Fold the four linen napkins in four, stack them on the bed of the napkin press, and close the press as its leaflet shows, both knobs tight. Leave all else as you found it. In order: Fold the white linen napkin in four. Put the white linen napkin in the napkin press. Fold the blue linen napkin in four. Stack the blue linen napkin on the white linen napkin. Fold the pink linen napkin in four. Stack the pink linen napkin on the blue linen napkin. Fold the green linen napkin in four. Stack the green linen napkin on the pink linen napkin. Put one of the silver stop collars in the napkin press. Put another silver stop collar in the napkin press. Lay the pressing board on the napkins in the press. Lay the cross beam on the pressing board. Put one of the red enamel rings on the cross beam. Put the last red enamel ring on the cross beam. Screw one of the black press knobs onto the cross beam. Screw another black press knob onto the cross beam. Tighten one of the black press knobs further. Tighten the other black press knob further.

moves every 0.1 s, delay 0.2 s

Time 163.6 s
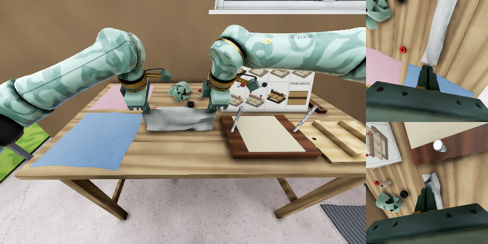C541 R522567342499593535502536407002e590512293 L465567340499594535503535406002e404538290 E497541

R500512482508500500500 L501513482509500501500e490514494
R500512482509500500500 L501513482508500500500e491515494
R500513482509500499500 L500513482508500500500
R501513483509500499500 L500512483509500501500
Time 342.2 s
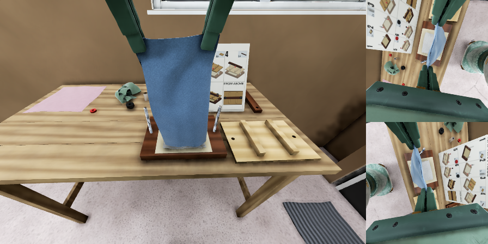C541 R507508310484592536495463593002e582484278 L481508308512592537505537407002e409484269 E497541

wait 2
R499504499 L499504499
R497510500499501500500 L498509500499501500500
R497513503498501499500 L497513504
R498515506 L498515507498500500500
R499515511498500500500 L499514512498500500500
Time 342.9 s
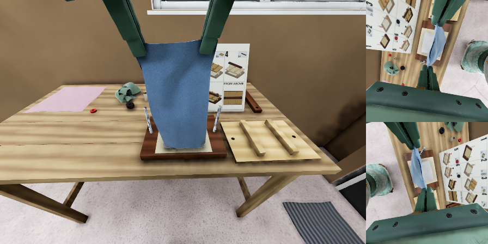C541 R506511310484592535496464593002e582485280 L480511309512592536504536407002e408486270 E497541

R500513516 L500512517
R500513518499500500500 L500513517499500500500
R499513516498500500500 L499513515498500500500
R499513515 L499513515
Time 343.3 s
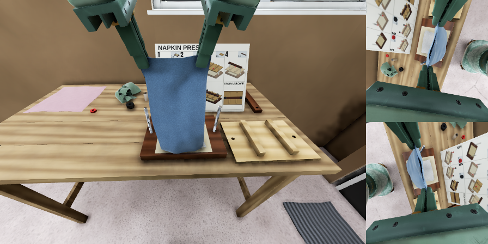C541 R506517316485593533496466594002e581490284 L480517315512593534504534406002e408491274 E497541

R500513515499500500500 L500514515499500500500
R500513515498500500500 L500514514498500500500
R500514514498500500500 L499513514498500499500
R499514514499500500500 L499514515498500499500
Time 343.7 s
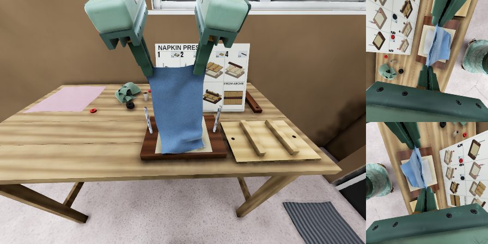C541 R505524323485594530496469595002e580495288 L480524322512594532504531405002e409495279 E497541

R499514515498500500500 L499514515498500500500
R500514515498500500500 L500513515
R500513515498500500500 L500513515498500500500
R499513515498500500500 L499513515498500500500
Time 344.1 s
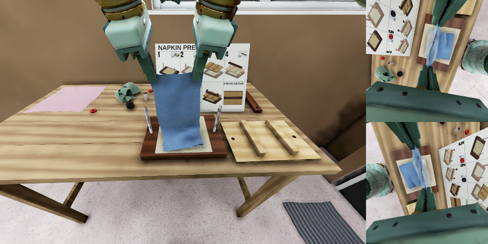C541 R505530330485595527496472596002e579500292 L479530329513595528504528404002e410501283 E497541

R499514515498500500500 L499514515498500500500
R500513515498500500500 L499514515498500500500
R500513515 L500513515498500500500
R499513515498500500500 L500512515498500500500
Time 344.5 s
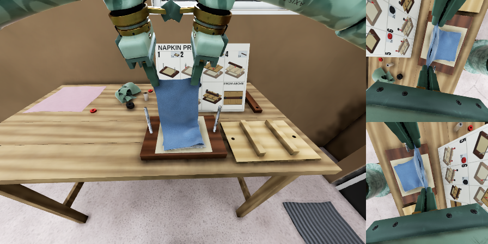C541 R505537337485596524496476597002e576505295 L479537336513596525504525403002e413506286 E497541

R499513515498500500500 L499512515498500500500
R500513516498500500500 L499513516498500499500
R500512516498501500500 L500513516498500499500
R500512515498501500500 L500512515498499500500
